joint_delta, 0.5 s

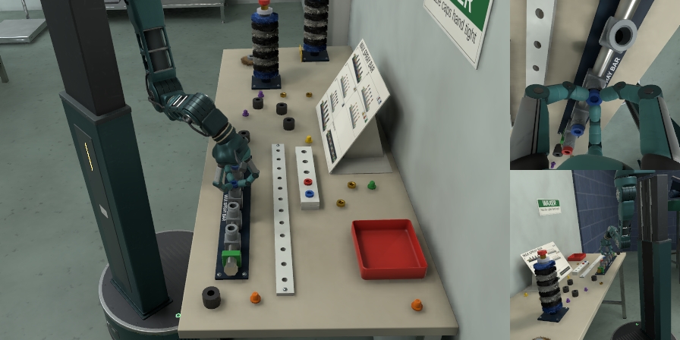R joints 102 12 100 31 -86 133, 48 -408 82, 0 0 -100, -65 76 0, 19, tips 0 -19 135, 15 9 135, -15 9 135. Torso joints 735. Base. Camera -594 -1270 895, 52 63 -58, 75 -66 -3

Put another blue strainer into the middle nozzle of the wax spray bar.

R498498502492508513508t500496500i504503500m496503500 B500500500
